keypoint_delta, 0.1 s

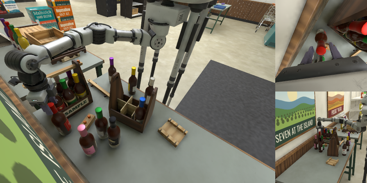R -340 454 341, 0 100 0, -17 0 98, 52. Base. Camera 667, 6 69 72, 100 -9 0

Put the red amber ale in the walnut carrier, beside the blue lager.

R500500500493500539507500461
